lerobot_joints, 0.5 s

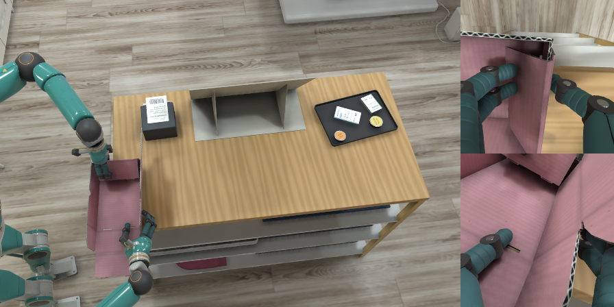R joints 54 47 -35 78 123 -60 -16, 540 -80 850, 5 93 -36, 90 12 42, 58, tips 0 -37 145, 12 38 146, -12 38 146. L joints 95 56 -74 103 89 -85 -33, 479 135 875, -2 -1 -100, 17 98 -1, 31, tips 0 19 146, 12 -29 146, -12 -30 145. Torso joints 438. Base. Camera 697 -610 2203, 14 45 -88, 96 -27 1
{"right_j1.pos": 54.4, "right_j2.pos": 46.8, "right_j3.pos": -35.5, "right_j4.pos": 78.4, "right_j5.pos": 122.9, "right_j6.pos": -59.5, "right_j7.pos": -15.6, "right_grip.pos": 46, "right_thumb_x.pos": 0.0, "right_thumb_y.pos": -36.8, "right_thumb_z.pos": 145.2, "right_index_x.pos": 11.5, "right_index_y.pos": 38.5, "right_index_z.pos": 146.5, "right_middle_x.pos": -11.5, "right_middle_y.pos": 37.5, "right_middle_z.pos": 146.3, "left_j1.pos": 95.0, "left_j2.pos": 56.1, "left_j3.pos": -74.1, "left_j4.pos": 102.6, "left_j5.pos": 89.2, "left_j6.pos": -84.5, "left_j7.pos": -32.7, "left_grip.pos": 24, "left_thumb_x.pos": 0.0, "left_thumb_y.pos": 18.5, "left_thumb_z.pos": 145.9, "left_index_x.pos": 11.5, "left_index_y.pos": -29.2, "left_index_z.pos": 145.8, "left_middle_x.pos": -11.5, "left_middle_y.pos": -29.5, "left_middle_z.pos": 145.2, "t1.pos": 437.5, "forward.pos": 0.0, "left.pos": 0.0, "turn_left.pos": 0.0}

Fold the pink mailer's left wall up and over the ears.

{"right_j1.pos": 54.2, "right_j2.pos": 46.7, "right_j3.pos": -35.7, "right_j4.pos": 78.7, "right_j5.pos": 122.0, "right_j6.pos": -59.0, "right_j7.pos": -16.1, "right_grip.pos": 59, "right_thumb_x.pos": 0.0, "right_thumb_y.pos": -55.8, "right_thumb_z.pos": 145.3, "right_index_x.pos": 11.5, "right_index_y.pos": 35.9, "right_index_z.pos": 146.3, "right_middle_x.pos": -11.5, "right_middle_y.pos": 37.9, "right_middle_z.pos": 146.4, "left_j1.pos": 95.3, "left_j2.pos": 55.5, "left_j3.pos": -74.9, "left_j4.pos": 102.3, "left_j5.pos": 88.3, "left_j6.pos": -85.4, "left_j7.pos": -32.1, "left_grip.pos": 14, "left_thumb_x.pos": 0.0, "left_thumb_y.pos": 16.6, "left_thumb_z.pos": 145.0, "left_index_x.pos": 11.5, "left_index_y.pos": -29.5, "left_index_z.pos": 146.0, "left_middle_x.pos": -11.5, "left_middle_y.pos": -29.8, "left_middle_z.pos": 145.6, "t1.pos": 435.7, "forward.pos": 0.0, "left.pos": 0.2, "turn_left.pos": 0.0}
